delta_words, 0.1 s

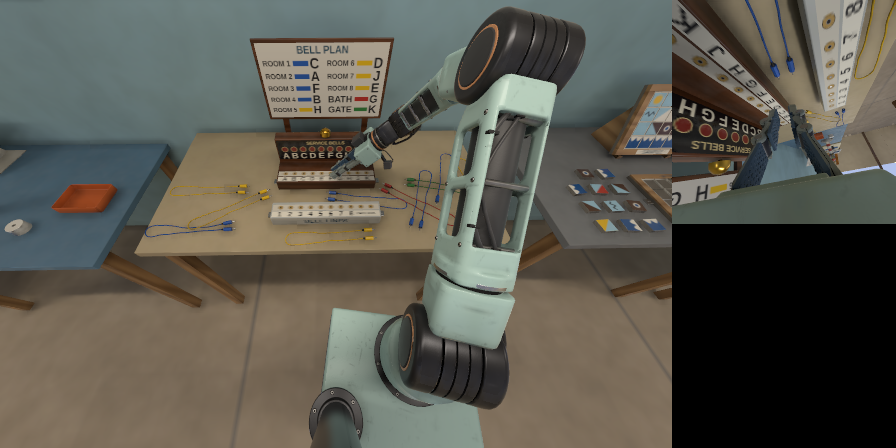R 1 561 589, -65 75 11, -18 -1 -98, 19. Base. Camera 687, 0 84 55, 100 0 0

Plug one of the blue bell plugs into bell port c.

R left 1 down 30 away 1 ccw 2 tipleft 1
